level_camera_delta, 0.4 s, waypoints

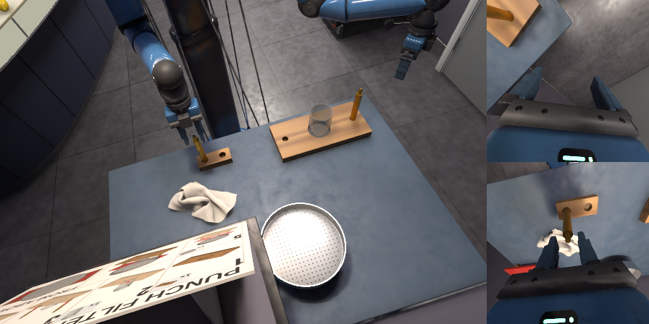R -251 714 548, 4 99 -17, 96 0 27, 38. L 434 714 768, 0 100 0, 59 0 81, 94. Base. Camera 886, -11 84 53, 99 13 0

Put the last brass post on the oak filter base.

R500556500500500500500 L500500500 B500500500
